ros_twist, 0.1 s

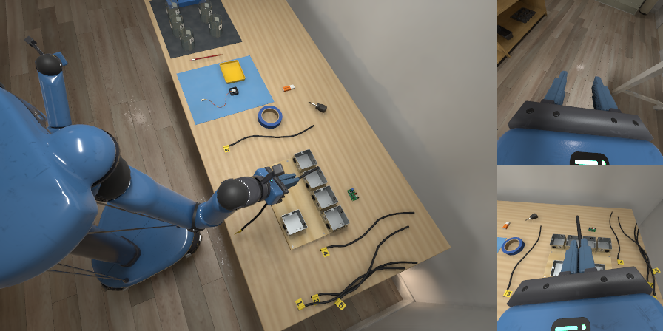R 372 -593 318, 73 -47 -49, -45 -88 17, 7. L 377 506 162, 35 74 -57, 91 -42 0, 48. Base. Camera 35 -594 1048, 38 17 -91, 52 -85 6

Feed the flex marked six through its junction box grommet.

right_twist: {linear: {x: -0.105, y: 0.014, z: -0.158}, angular: {x: 0.17, y: 0.00, z: -0.33}}
right_gripper: {position: 0.000}
left_twist: {linear: {x: 0.000, y: 0.000, z: 0.000}, angular: {x: 0.00, y: 0.00, z: 0.00}}
left_gripper: {position: 0.048}
cmd_vel: {linear: {x: 0.000, y: 0.000}, angular: {z: 0.00}}
